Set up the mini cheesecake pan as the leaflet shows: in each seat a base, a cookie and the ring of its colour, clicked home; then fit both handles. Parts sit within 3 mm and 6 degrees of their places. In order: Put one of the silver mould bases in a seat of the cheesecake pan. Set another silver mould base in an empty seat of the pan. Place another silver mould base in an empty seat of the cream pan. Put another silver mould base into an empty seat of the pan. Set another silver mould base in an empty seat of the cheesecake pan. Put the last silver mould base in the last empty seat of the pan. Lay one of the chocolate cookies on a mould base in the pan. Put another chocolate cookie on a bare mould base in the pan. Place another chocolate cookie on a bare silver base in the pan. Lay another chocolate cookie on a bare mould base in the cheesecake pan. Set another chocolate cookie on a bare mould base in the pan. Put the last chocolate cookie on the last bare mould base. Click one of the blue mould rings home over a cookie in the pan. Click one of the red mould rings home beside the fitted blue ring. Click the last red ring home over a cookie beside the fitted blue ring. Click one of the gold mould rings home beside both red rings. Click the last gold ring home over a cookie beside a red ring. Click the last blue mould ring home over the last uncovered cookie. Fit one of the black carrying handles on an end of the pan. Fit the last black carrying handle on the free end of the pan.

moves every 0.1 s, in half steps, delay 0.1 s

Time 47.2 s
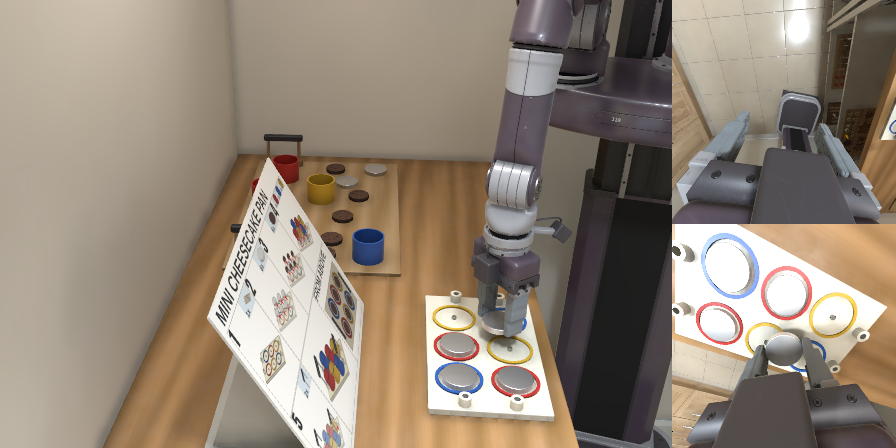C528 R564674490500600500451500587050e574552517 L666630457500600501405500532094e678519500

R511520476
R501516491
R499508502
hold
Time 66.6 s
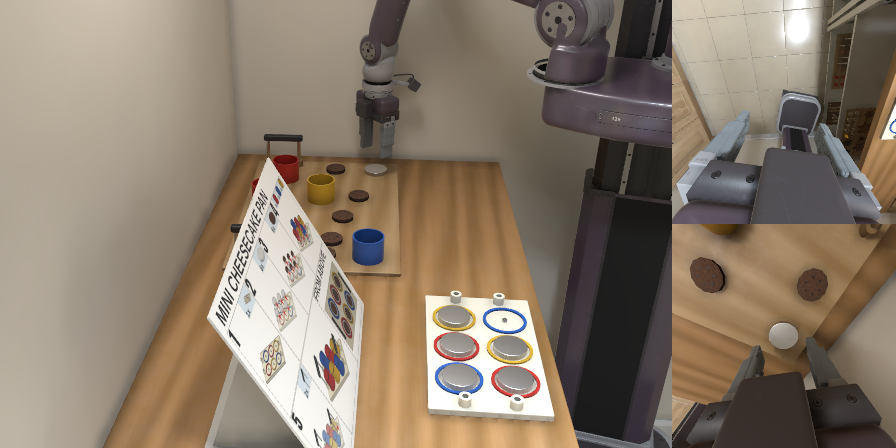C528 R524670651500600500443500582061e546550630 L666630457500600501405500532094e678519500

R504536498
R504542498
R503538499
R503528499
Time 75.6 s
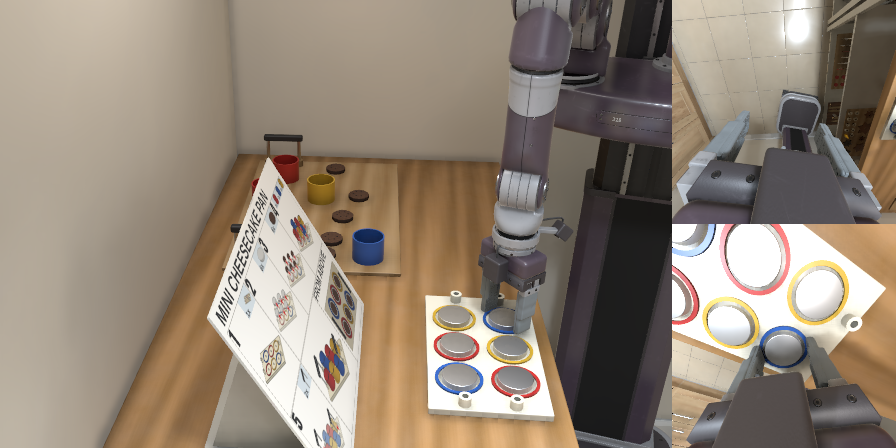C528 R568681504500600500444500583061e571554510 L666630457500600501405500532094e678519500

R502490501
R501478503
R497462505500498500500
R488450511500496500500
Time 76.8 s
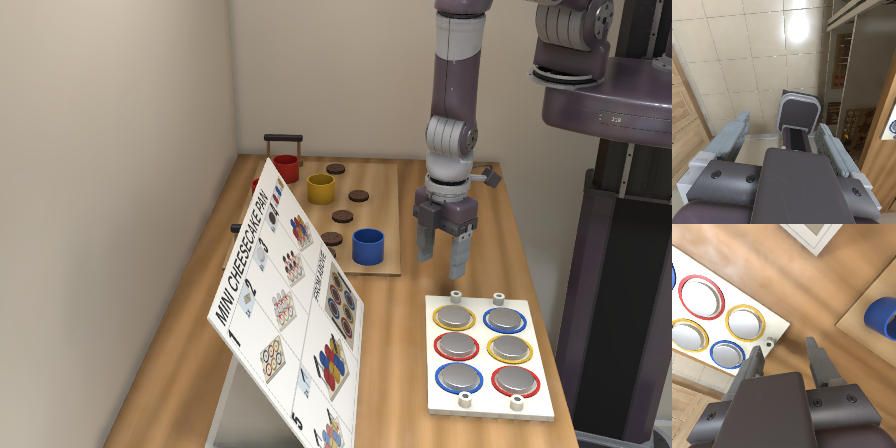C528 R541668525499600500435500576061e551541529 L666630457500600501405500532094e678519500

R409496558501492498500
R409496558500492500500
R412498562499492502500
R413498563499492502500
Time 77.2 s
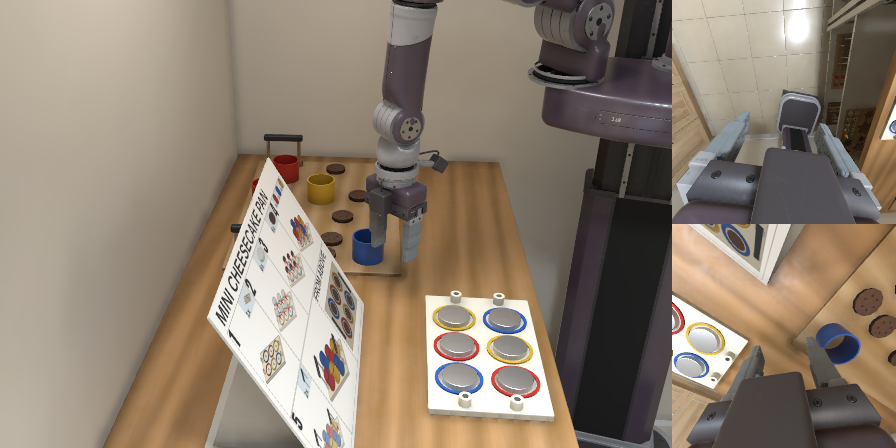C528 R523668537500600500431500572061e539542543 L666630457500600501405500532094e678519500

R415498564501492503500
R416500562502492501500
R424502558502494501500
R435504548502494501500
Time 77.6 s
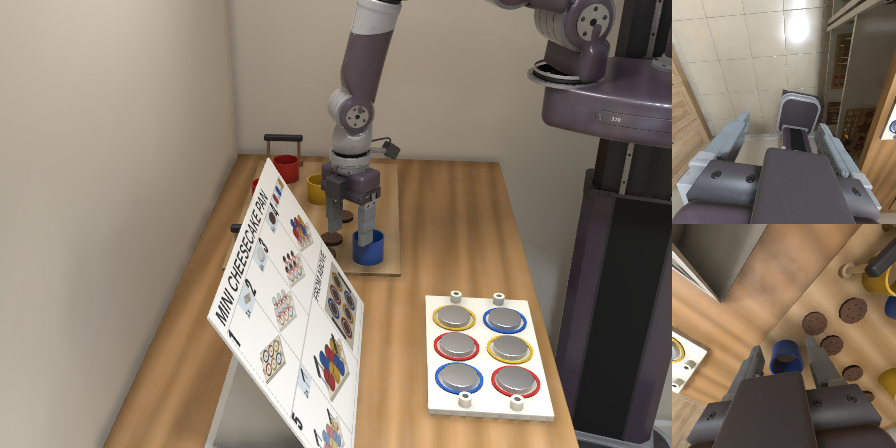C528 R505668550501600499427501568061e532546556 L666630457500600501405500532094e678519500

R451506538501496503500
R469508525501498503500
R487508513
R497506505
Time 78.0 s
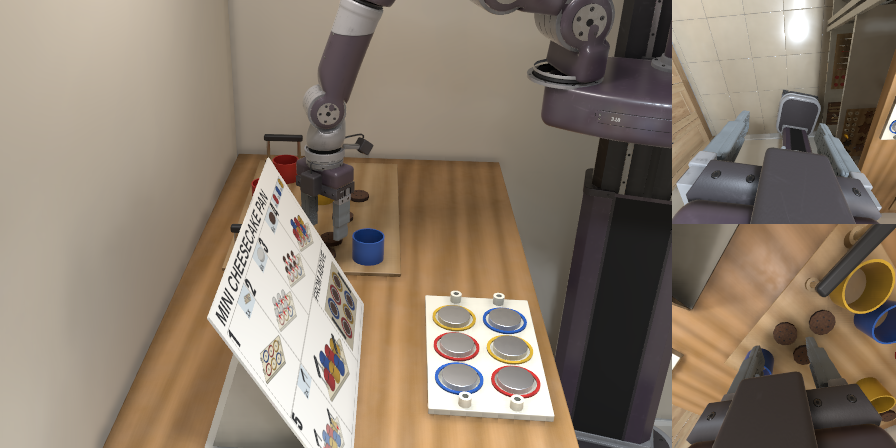C528 R495669557500600500425500566061e528550563 L666630457500600501405500532094e678519500

hold
hold
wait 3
R503496499
hold
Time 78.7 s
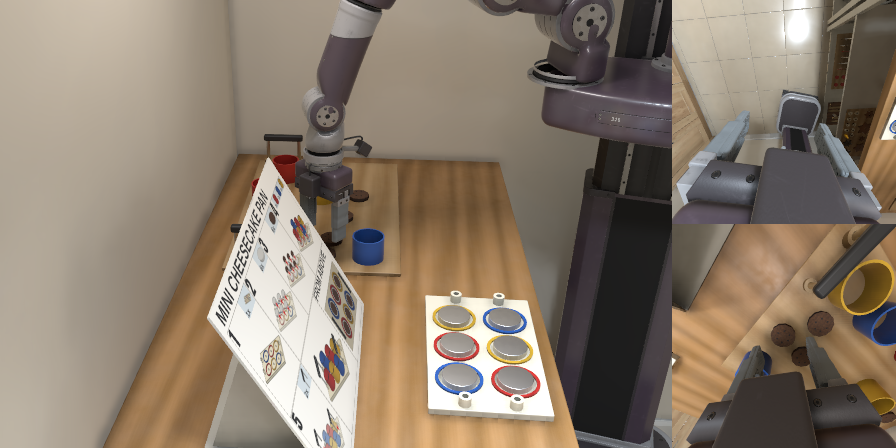C528 R495670557500600500425500566061e528551563 L666630457500600501405500532094e678519500

hold
hold
R503518499500498500492
R503536499
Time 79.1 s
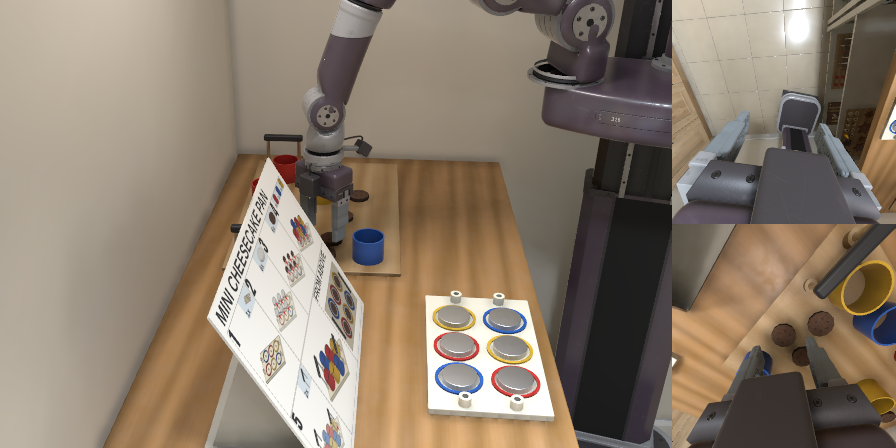C528 R495670557500600500425500566060e528551563 L666630457500600501405500532094e678519500

R503542499500500500500
R502536501
R503528502
R503518502
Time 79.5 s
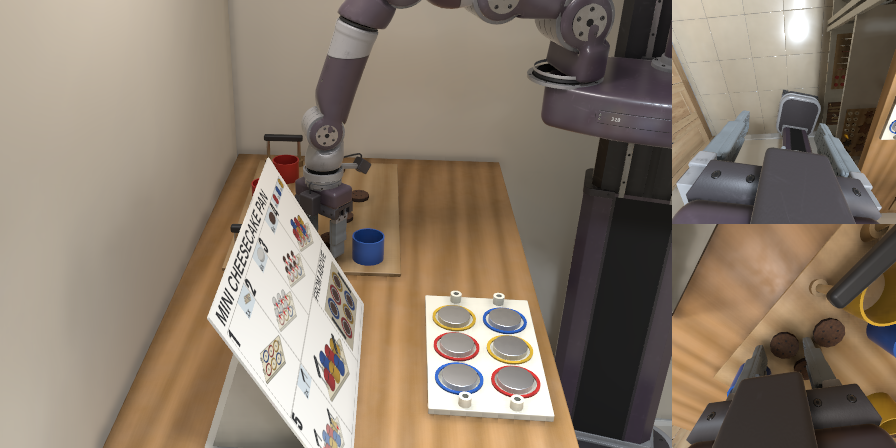C528 R495679556500600500425500566053e526558562 L666630457500600501405500532094e678519500

R502510501
R502504501
hold
hold
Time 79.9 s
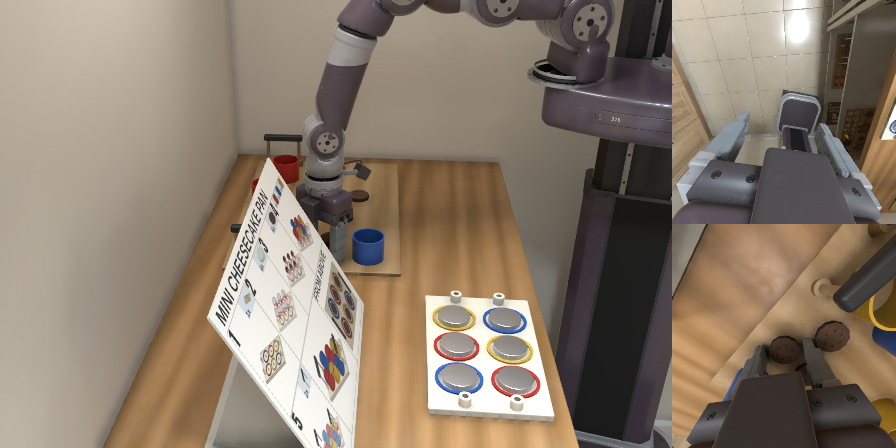C528 R495682557500600500425500566053e525561562 L666630457500600501405500532094e678519500

hold
R503498499500500500497
hold
R502498501500500500497
hold
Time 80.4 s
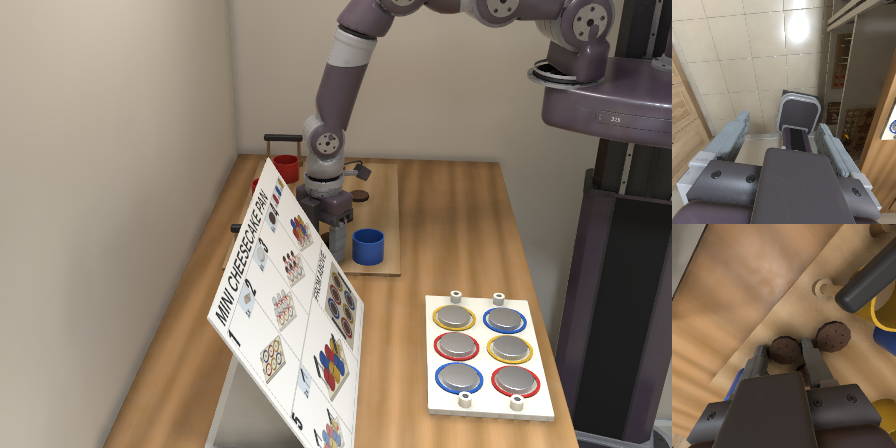C528 R495682556500600500425500566047e525561562 L666630457500600501405500532094e678519500

R502498501499500502497
hold
R503498502500500500497
hold
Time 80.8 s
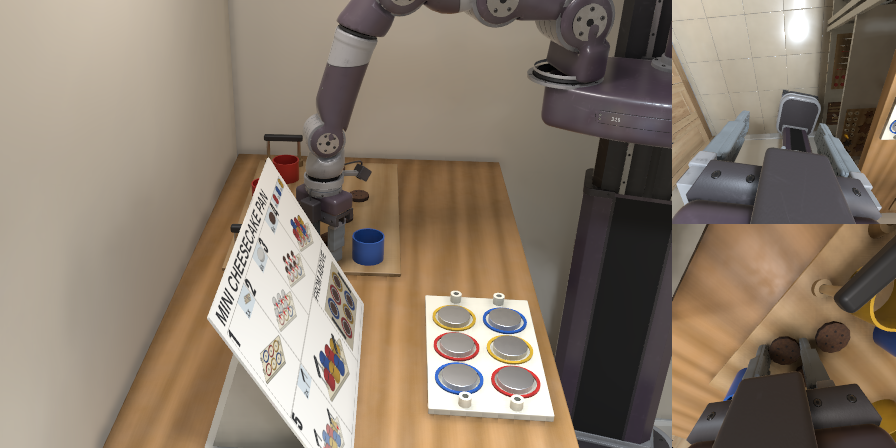C528 R495682556500600500425500566042e525561562 L666630457500600501405500532094e678519500

R502498501500500500497
hold
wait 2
R503486502
R504472501
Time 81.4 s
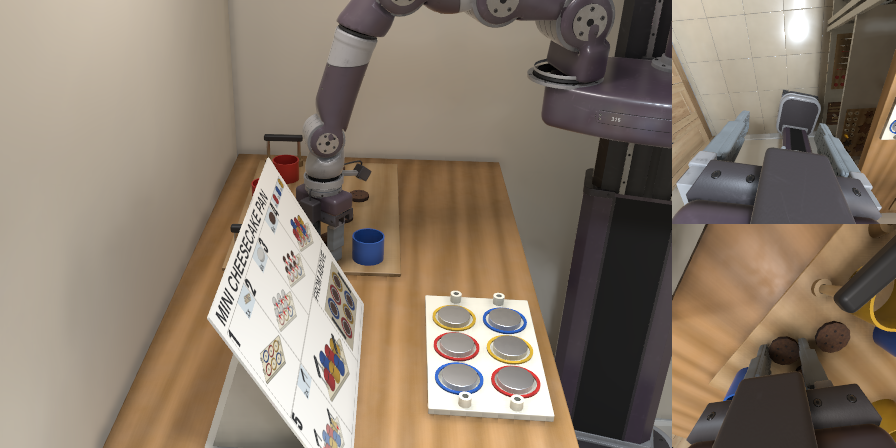C528 R495682556500600500425500566041e525561562 L666630457500600501405500532094e678519500

R506454494
R511444483
R525444459
R539454433
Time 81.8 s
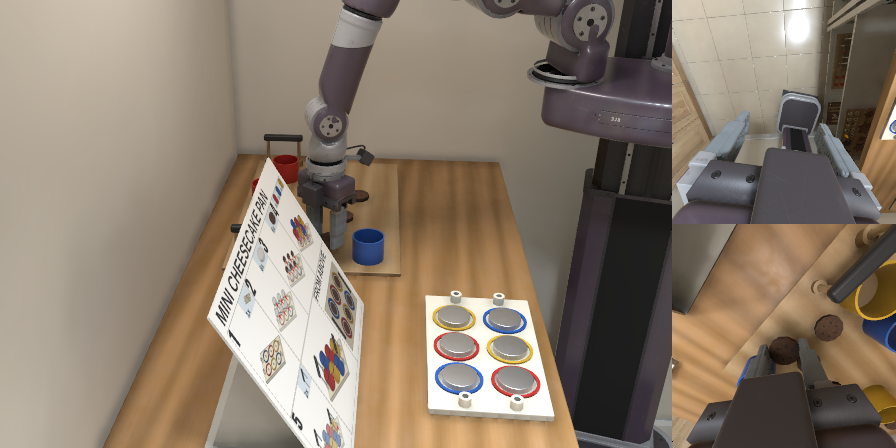C528 R497672554499600500425500566041e527554561 L666630457500600501405500532094e678519500

R549474418
R554490411
R555498409
R555498409
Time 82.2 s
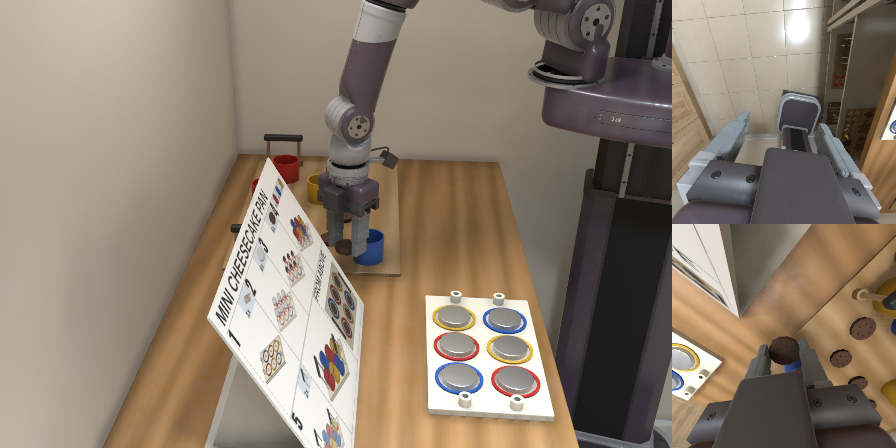C528 R507668536499600501425499566041e534547550 L666630457500600501405500532094e678519500

R555498409
R555498409
R556498408
R553498408
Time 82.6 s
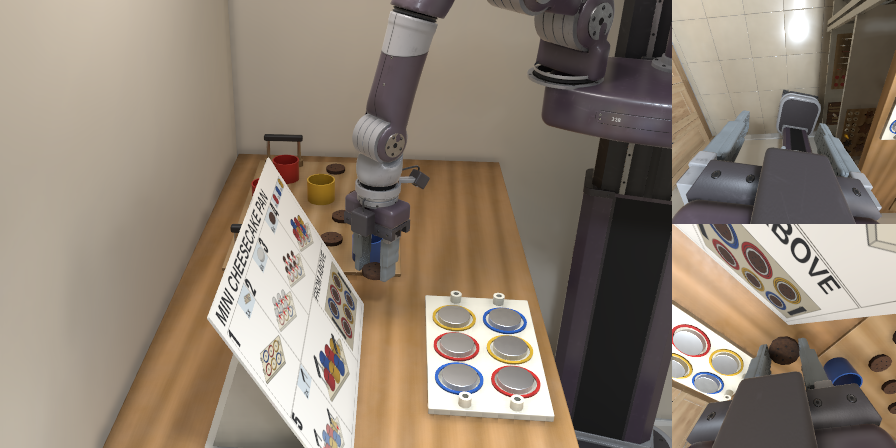C528 R518668517500600501425499566041e542547536 L666630457501600501405500532094e678519500

R553498408
R555500409
R555500409
R554498406
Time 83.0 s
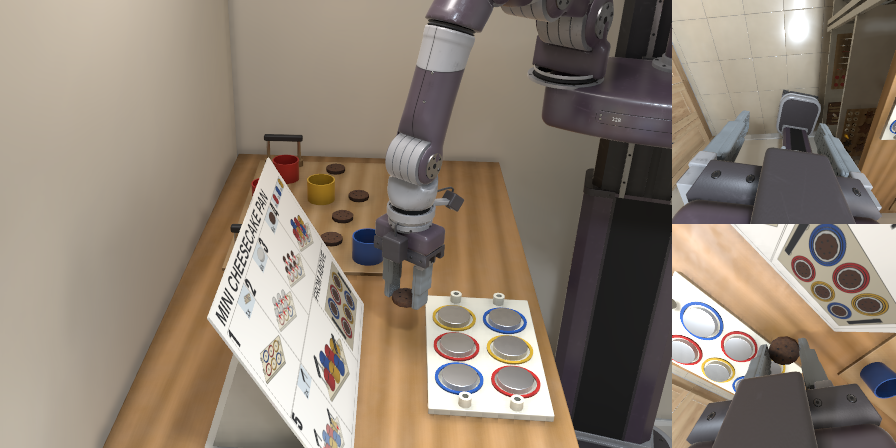C528 R529668497500600501425499566041e551549524 L666630457500600501405500532094e678519500

R554498406
R552502410
R549510418
R543518428
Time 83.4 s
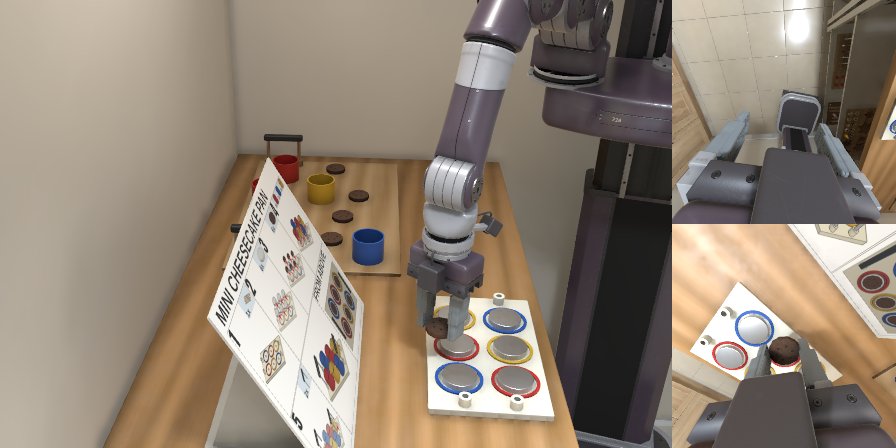C528 R539668478500600501425499566041e561554514 L666630457500600501405500532094e678519500

R530528450
R518532473
R507526490
R501518498
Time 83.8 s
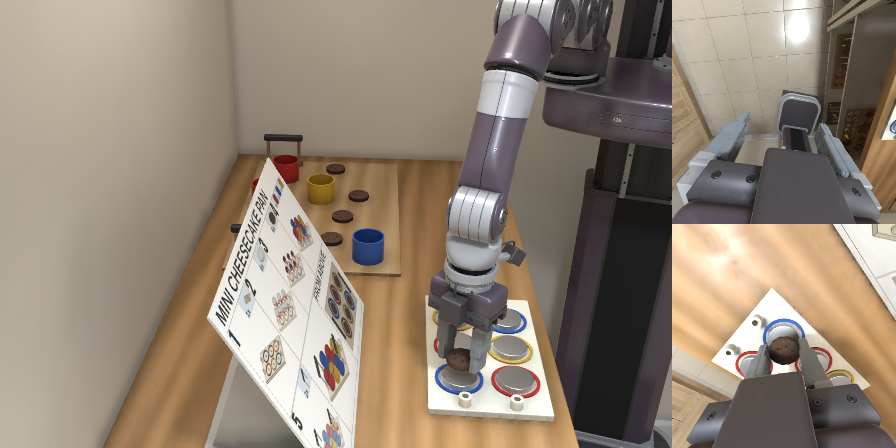C528 R545674468500600501425499566041e566563509 L666630457500600501405500532094e678519500

hold
hold
hold
hold
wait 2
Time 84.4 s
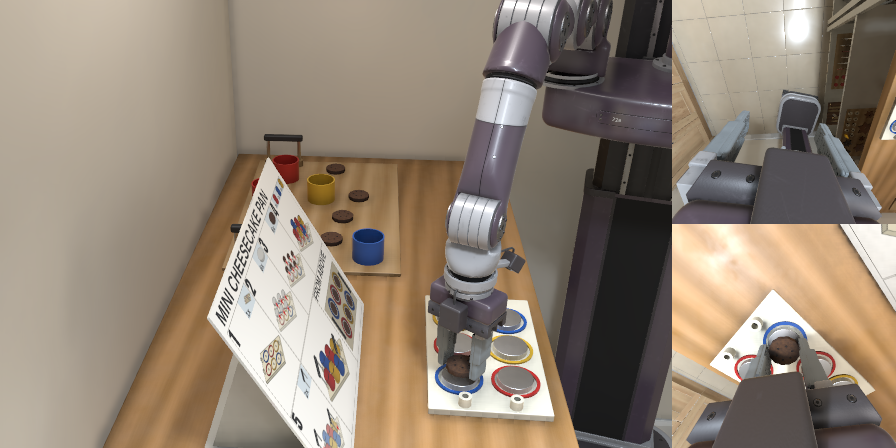C528 R545676468500600500425500566041e566565508 L666630457500600501405500532094e678519500

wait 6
R498506503
R498512503
R498512503
R501506503
R501504503
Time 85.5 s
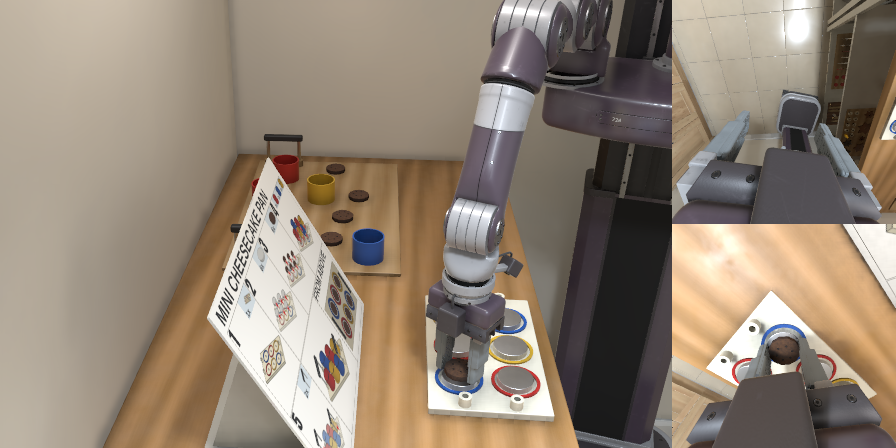C528 R544678468500600500425500566041e565567508 L666630457500600501405500532094e678519500

hold
hold
hold
R502498501500498500512
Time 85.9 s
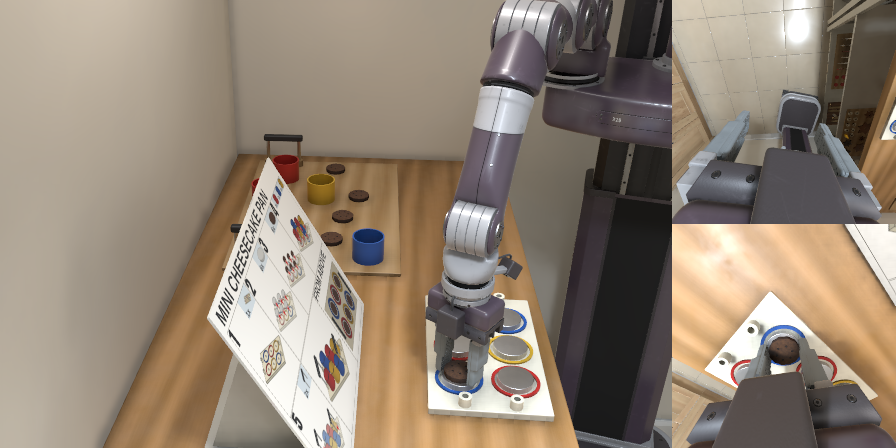C528 R544678468500600500425500566041e565568508 L666630457500600501405500532094e678519500

hold
R501500503500500500500
hold
hold
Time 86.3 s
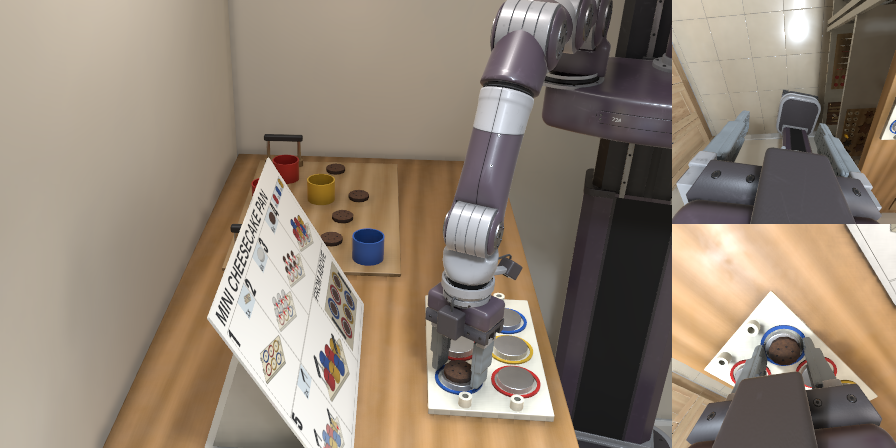C528 R544679468500600500424500565053e565568508 L666630457500600501405500532094e678519500

hold
R502488501
R501478503
R495464516
R488456533
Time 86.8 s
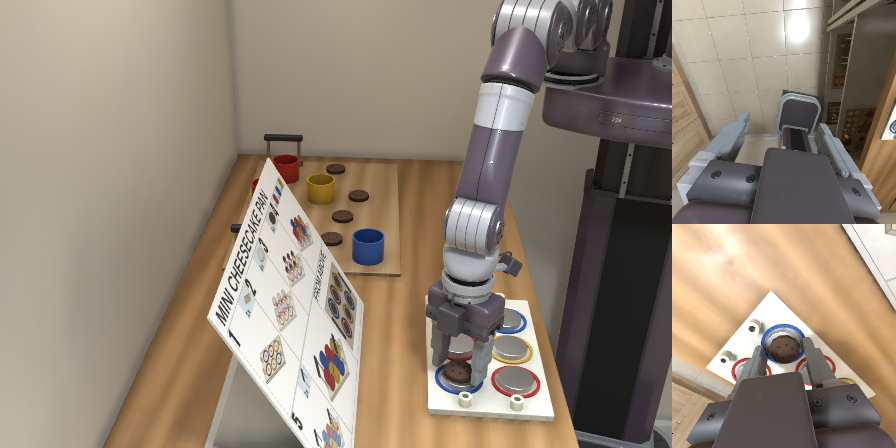C528 R544677469500600500424500565053e565566508 L666630457500600501405500532094e678519500

R474460562
R462472587
R456484603
R455492605
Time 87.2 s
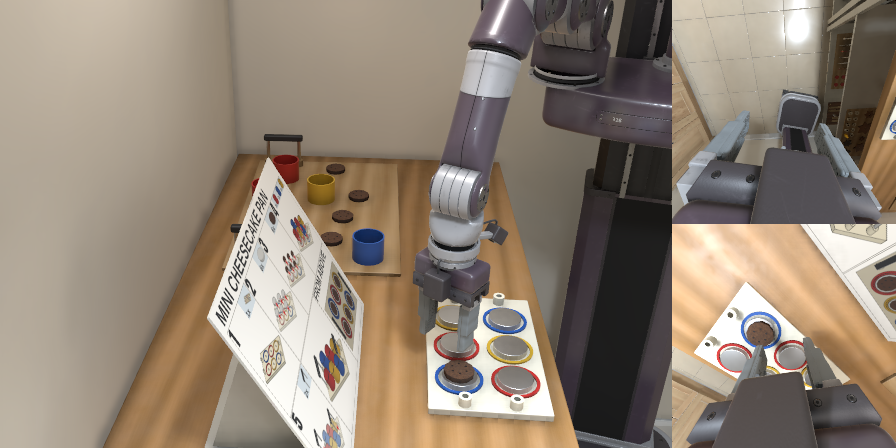C528 R539669480500600500424500565053e561555514 L666630457500600501405500532094e678519500

R454494606
R454494606
R454494606
R454496606
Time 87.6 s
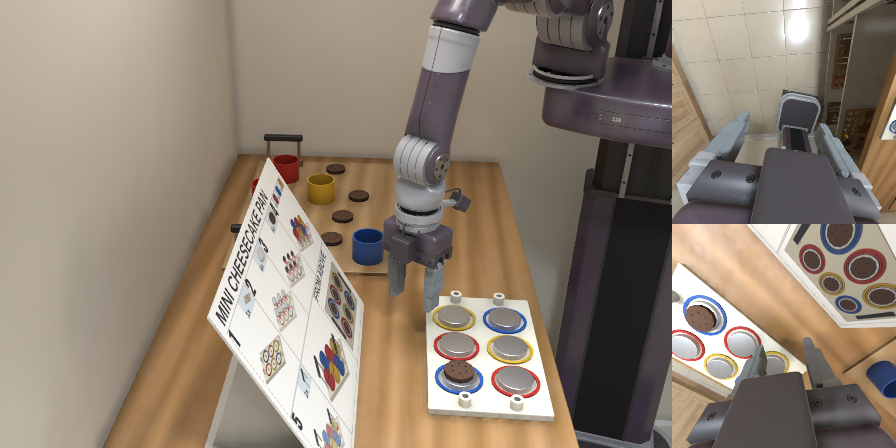C528 R529668502500600499424501565053e551548525 L666630457500600501405500532094e678519500

R455496605
R457496606
R454494606
R455494605
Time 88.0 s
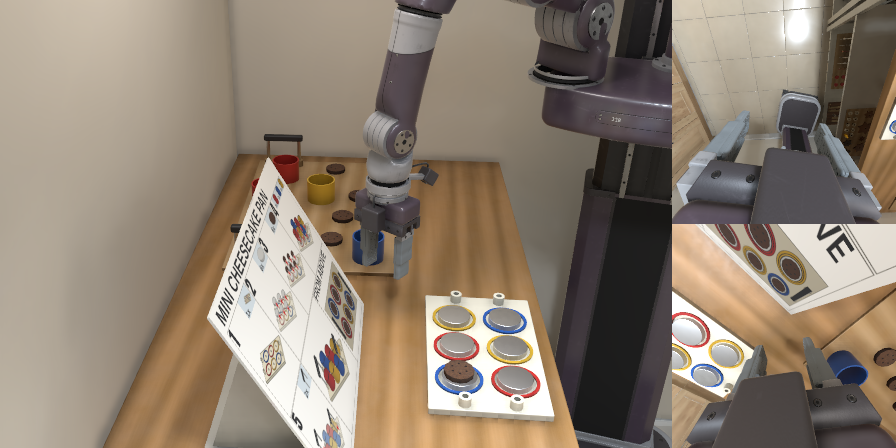C528 R519667524500600499424501565053e541545539 L666630457500600501405500532094e678519500

R454494606
R454496606
R454496604
R456496603
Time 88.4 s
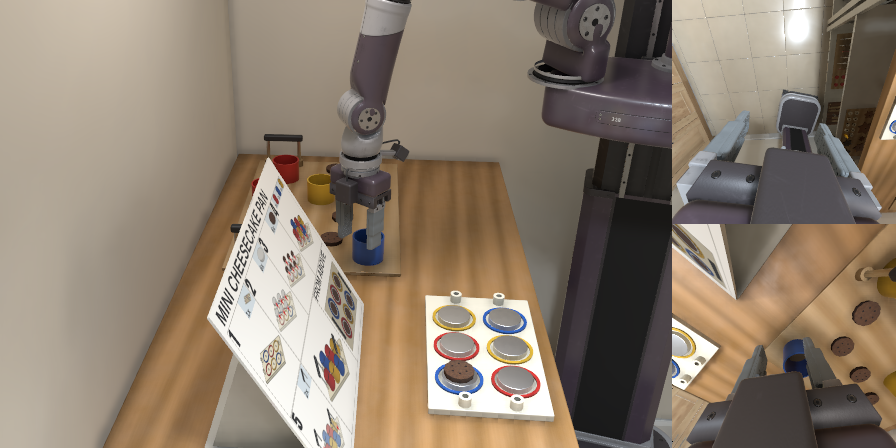C528 R509667546500600499424501565053e534544555 L666630457500600501405500532094e678519500

R458500597
R464504584
R474512562
R485516538
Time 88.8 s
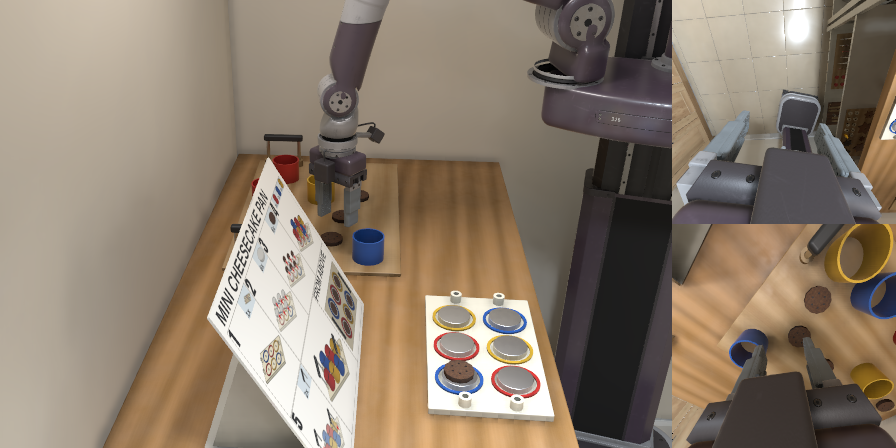C528 R500667566500600499424501565053e529546570 L666630457500600501405500532094e678519500

R492514519
R500506507
hold
hold
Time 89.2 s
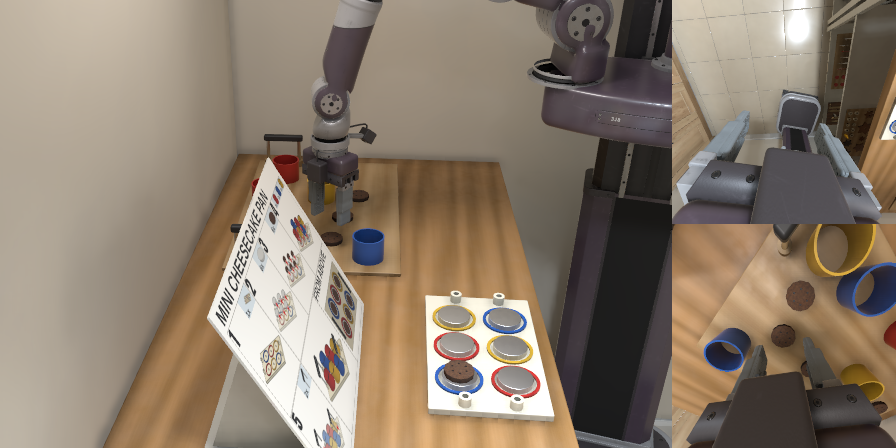C528 R498670571500600500424500565053e528549573 L666630457500600501405500532094e678519500

R502498501
hold
R502502501
R503518502
R506534502
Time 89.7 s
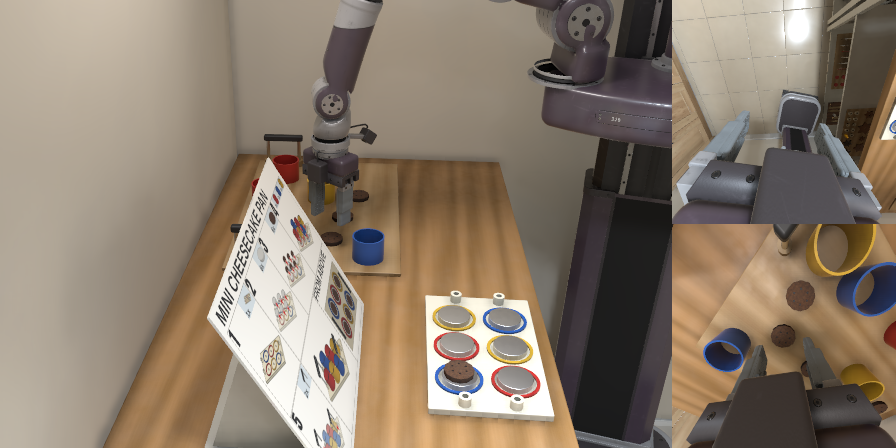C528 R498670571500600500424500565053e527550573 L666630457500600501405500532094e678519500

R504540501
R502538501
R503530502
R503518502
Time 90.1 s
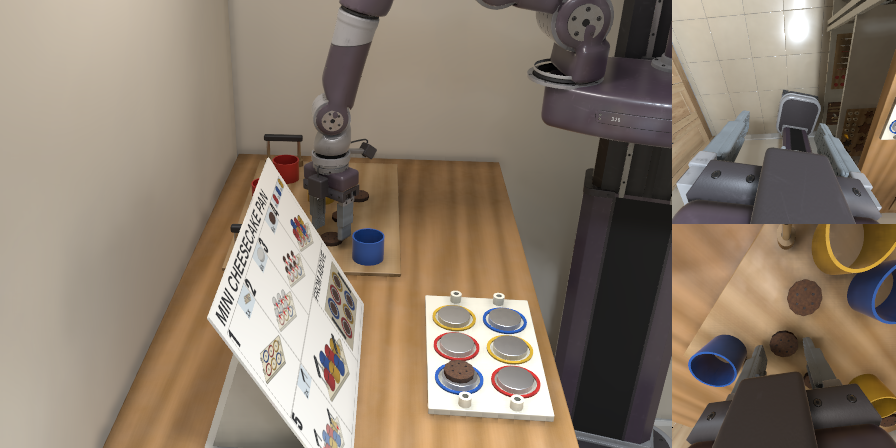C528 R498678571500600500424500565053e525557573 L666630457500600501405500532094e678519500

R502508501
R502504501
hold
hold
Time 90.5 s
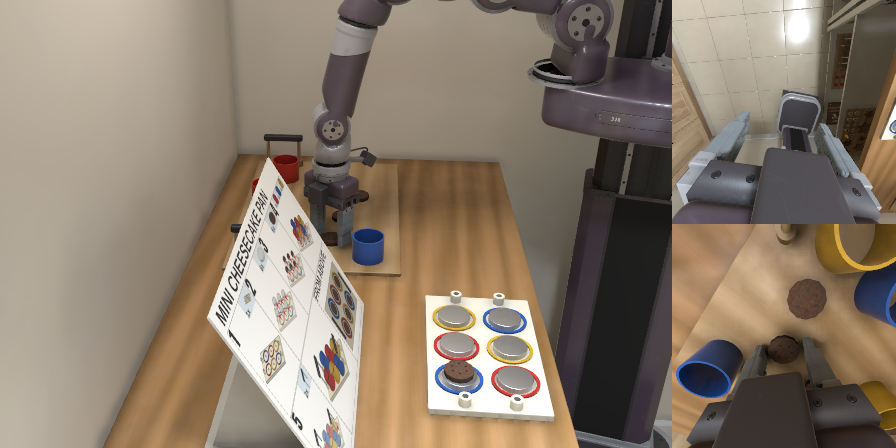C528 R499682571500600500424500565053e525560573 L666630457500600501405500532094e678519500

hold
hold
hold
R504498501
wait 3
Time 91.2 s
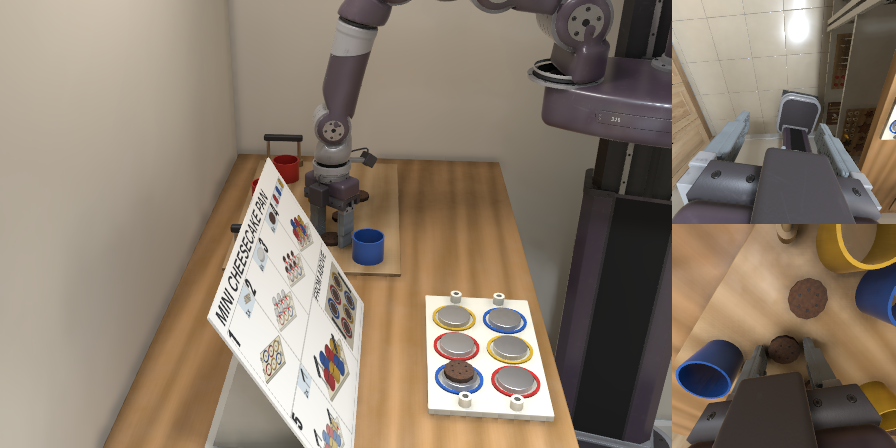C528 R499682571500600500424500565053e525560573 L666630457500600501405500532094e678519500

R502496501500500500497
hold
R502498501500500500497
hold
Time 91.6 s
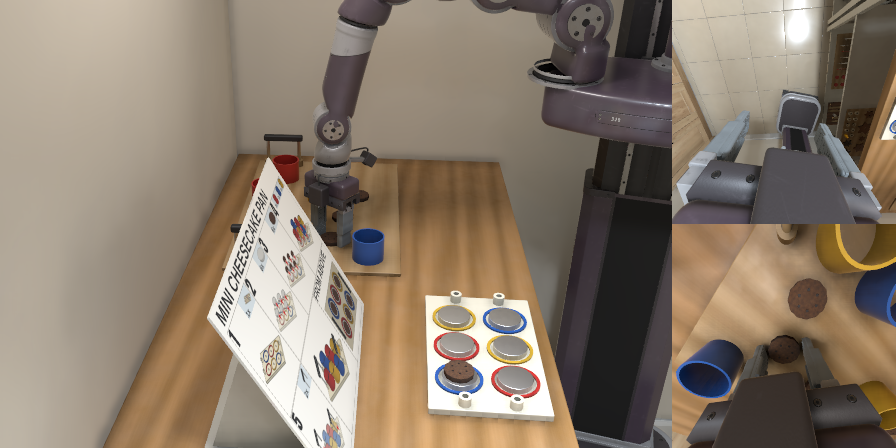C528 R499682571500600500424500565047e525559573 L666630457500600501405500532094e678519500

R502498501500500500497
hold
R503498502499500502497
hold
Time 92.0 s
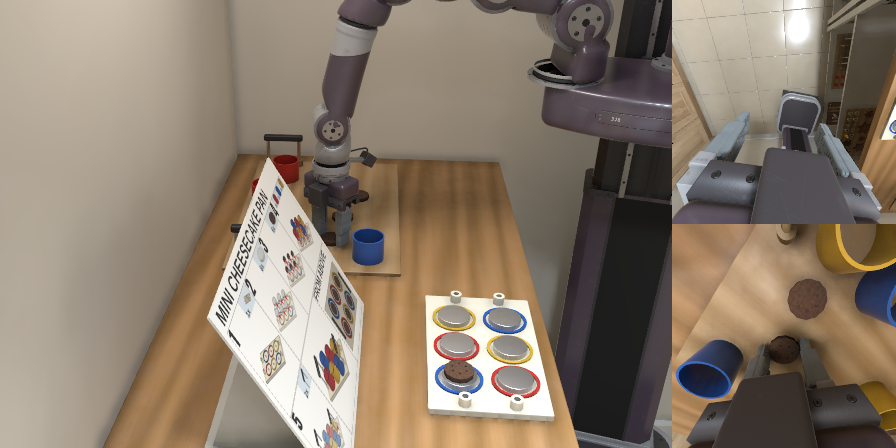C528 R499682571500600500424500565041e525560573 L666630457500600501405500532094e678519500

R503498499500500500497
hold
R502498501
hold
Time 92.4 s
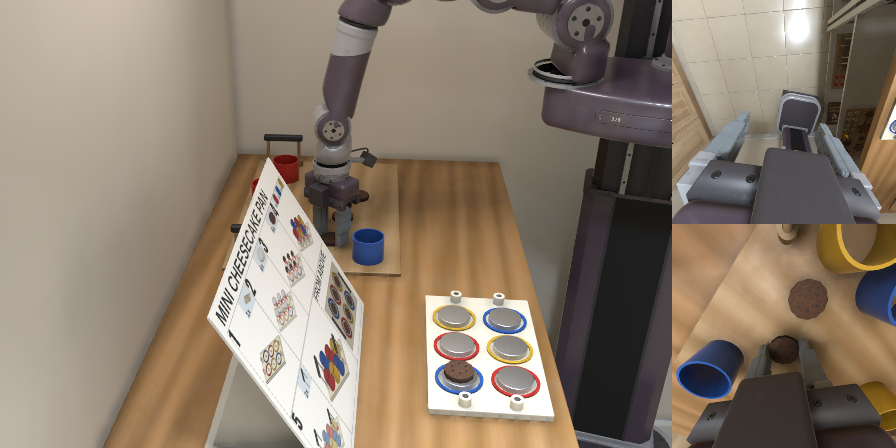C528 R499682571500600500424500565041e525560573 L666630457500600501405500532094e678519500

hold
hold
R502486501
R503472499
R505450496
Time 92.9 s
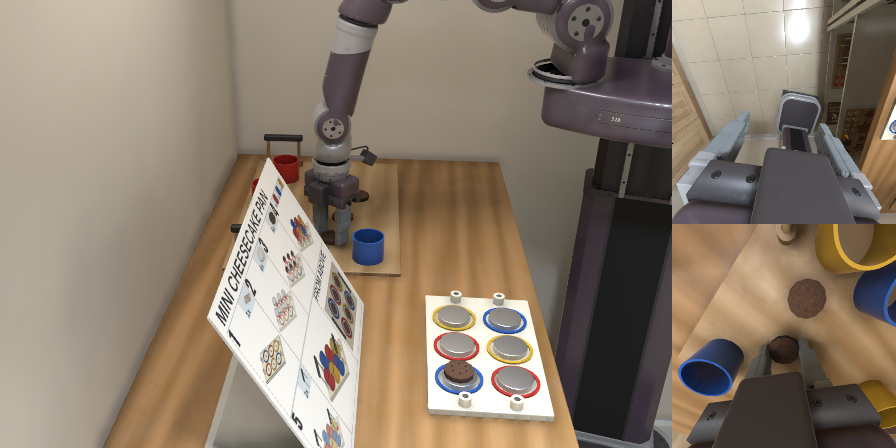C528 R499680571500600500424500565041e525559573 L666630457500600501405500532094e678519500

R512434489
R526428464
R542438439
R555462419
